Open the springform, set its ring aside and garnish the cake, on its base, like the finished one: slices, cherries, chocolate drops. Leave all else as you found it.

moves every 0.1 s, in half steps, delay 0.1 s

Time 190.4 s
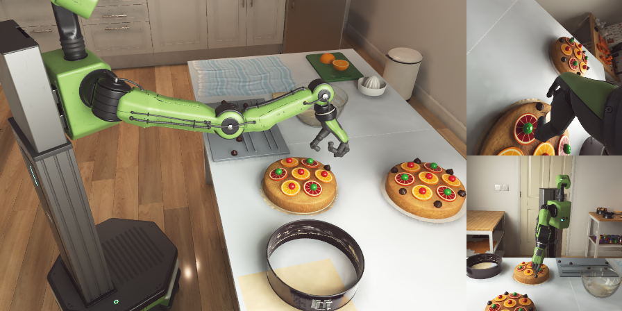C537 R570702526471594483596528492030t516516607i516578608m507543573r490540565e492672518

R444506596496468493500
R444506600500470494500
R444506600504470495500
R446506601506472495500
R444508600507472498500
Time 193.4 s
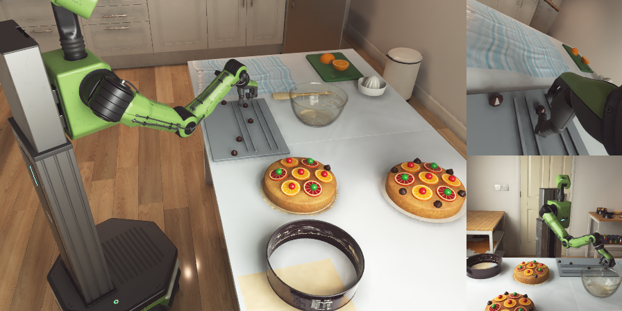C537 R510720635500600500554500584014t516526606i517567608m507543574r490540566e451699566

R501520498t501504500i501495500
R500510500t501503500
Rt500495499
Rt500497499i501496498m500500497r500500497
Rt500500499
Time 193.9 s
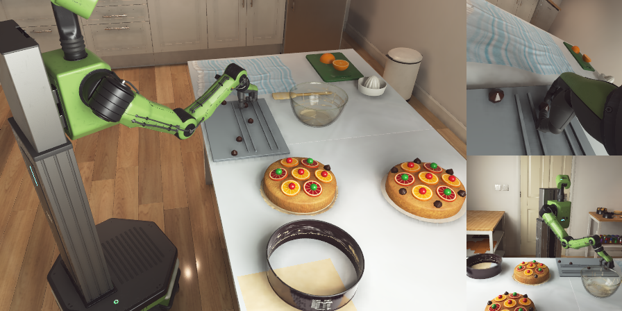C537 R510723635500600500554500584011t517527606i518562607m507543574r490540565e451700565

Ri500497499m500500497r500500497
Rt500499501i499501501m500500502r500500502
Rt500501500i500498500m500500502r500500502
Rm500501499r500501499
Rt500503499m500500497r500500497
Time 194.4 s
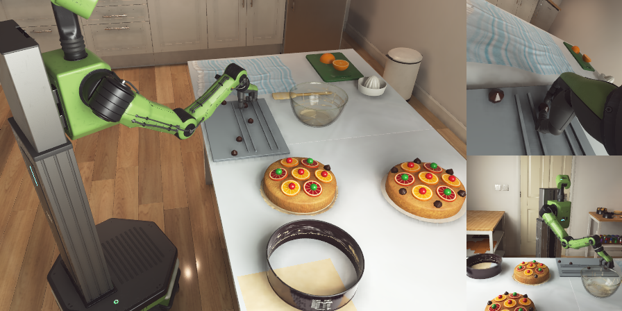C537 R510723635500600500554500584009t517528606i518561607m507543572r490541564e451700565

R500498500i500497499m500500497r500500497
R500482500t500503499m500500497r500500497
R500460500t500502499i501496498m500500497
R502432494500502500500r500501498
R505414485498504501500
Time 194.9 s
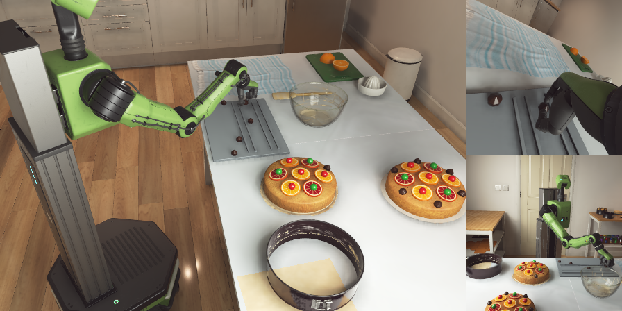C537 R510715634500600500554500584009t518529607i518561608m507543567r490541560e452697566

R518414462495510503500
R530430436493516504500
R539460414490522505500
R544482403488524505500m500501499
R545498399488526505500
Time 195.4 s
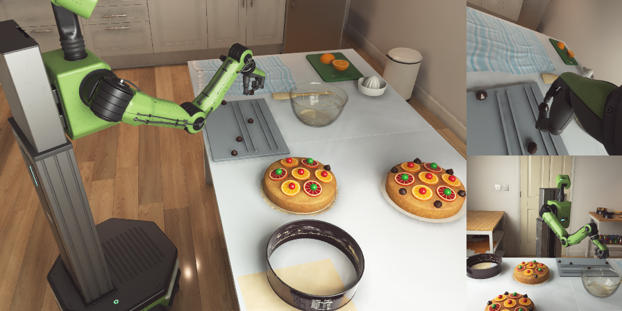C537 R518701617497600494566507575009t518529607i518561608m507544567r490542559e462694562

R546500397488528505500
R546500397486528504500
R549500396487528502500
R549500396487530502500
R548500396489530503500
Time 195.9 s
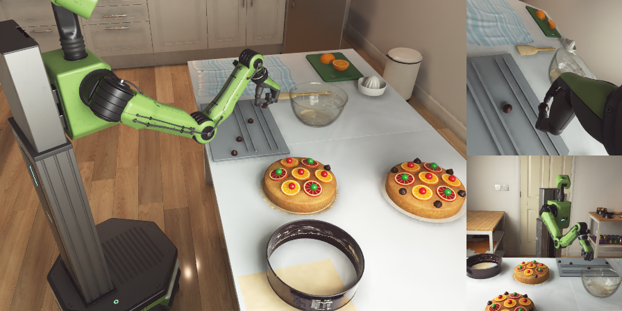C537 R530701590491598485583516554009t518529607i518561608m507544566r490542559e471695548

R546498397489530501500
R547500395489530501500
R547500395489530501500
R547500395490530499500
R547500395490530499500
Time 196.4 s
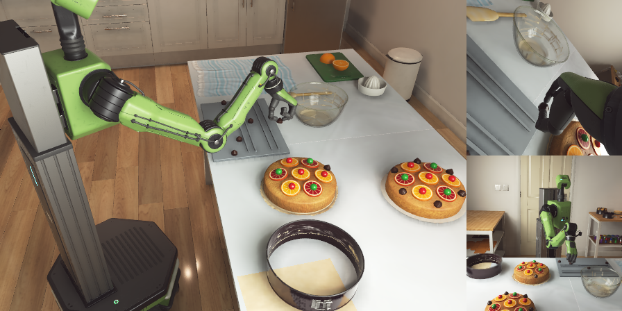C537 R541700563485597479594521527009t518529607i518561608m507544566r490542559e480692532

R545502394490532499500
R545500394490532497500
R545500394492532498500
R545500394492530498500
R545500394494530498500
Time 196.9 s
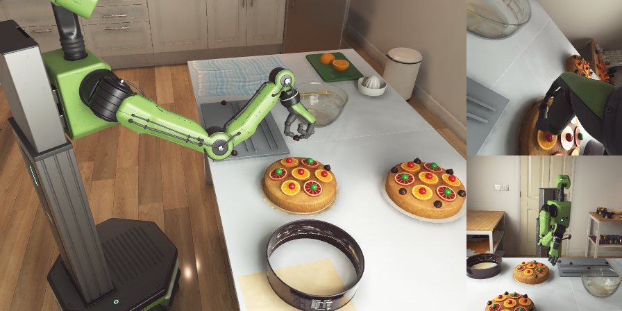C537 R553700536479595477598521498009t518529607i518561608m507544566r490542559e485687517

R545500394496532499500
R545500394498532499500
R545500394501532498500
R544500396502534499500
R542500402508534500500
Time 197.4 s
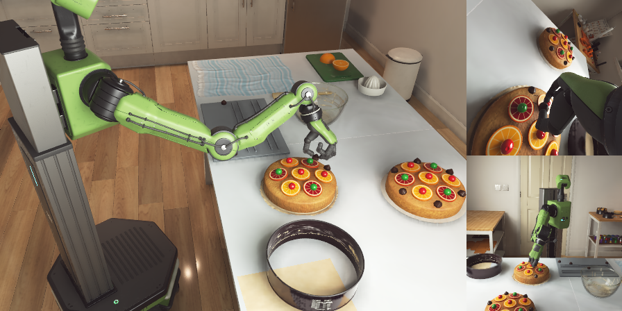C537 R565701509473595483593521470009t518529607i518561608m507544566r490542559e490677506

R538502411511532503500
R530510430515528505500
R522522448516524503500
R514538469512520502500
R507552483508514502500
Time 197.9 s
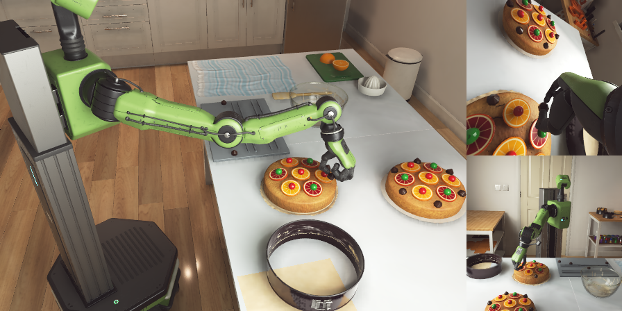C537 R572705493467595502582529451009t518529607i518561608m507544566r490542559e494663503

R504550495504510501500
R502538499504506501500
R500520500
hold
hold
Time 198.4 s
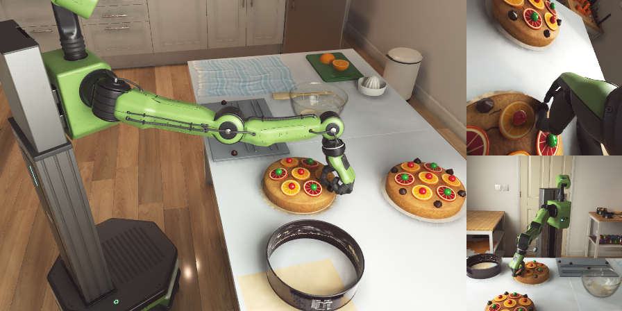C537 R572713492467594506579532448009t518529607i518561608m507544566r490542559e494661503

hold
Rt500501499i500498499
R500498500t500499500i500499500
R500496500t500498500i500502500
R500490500t500497501i500503500
R499476502498498499500t499494501i499508500m500500502r500500501
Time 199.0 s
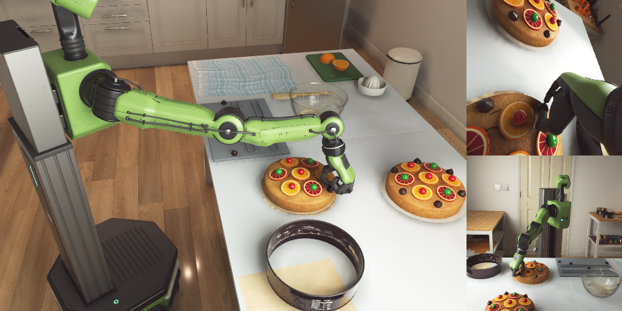C537 R572713492467594506579532448012t518527607i518563608m507544566r490542559e494661503

R499462504496494499500t498492499i498512500m500499504r500499504
R495452511490488497500t499493499m500500505r500499505
R489448522485482495500m500500505r500499505
R479464542481476492500
R469482560481474492500m500500502
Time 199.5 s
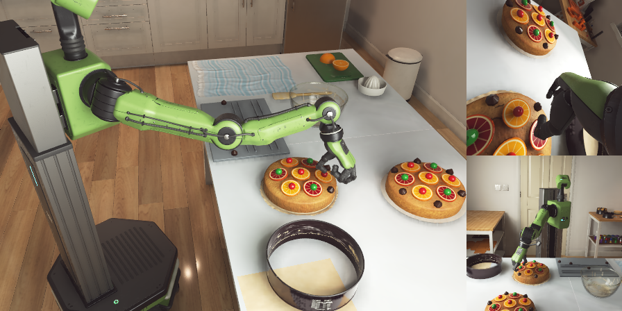C537 R570702497471595493587523456026t516519606i516575608m507544573r490540565e492669502

R460498578483470495500m500500501
R454504589487468494500
R449508597493466496500
R449508599497468497500
R448506601501468498500
